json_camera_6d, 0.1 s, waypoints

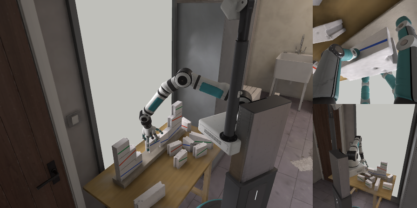R -32 273 1655, 20 76 62, -80 -24 56, 46, tips 0 -30 146, 92 -30 144, 17 26 146, -17 26 146, -89 -29 145. Base. Camera 1141, -3 -89 -45
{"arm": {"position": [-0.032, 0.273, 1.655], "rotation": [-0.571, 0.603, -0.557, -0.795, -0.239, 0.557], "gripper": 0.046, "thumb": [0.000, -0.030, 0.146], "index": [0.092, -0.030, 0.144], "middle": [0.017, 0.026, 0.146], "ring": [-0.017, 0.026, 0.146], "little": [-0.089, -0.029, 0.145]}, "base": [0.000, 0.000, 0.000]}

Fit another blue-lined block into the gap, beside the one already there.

{"arm": {"position": [-0.037, 0.273, 1.663], "rotation": [-0.571, 0.604, -0.556, -0.797, -0.246, 0.551], "gripper": 0.031, "thumb": [0.000, -0.003, 0.131], "index": [0.092, -0.030, 0.144], "middle": [0.008, 0.003, 0.135], "ring": [-0.008, 0.002, 0.134], "little": [-0.089, -0.029, 0.145]}, "base": [0.001, 0.000, 0.000]}
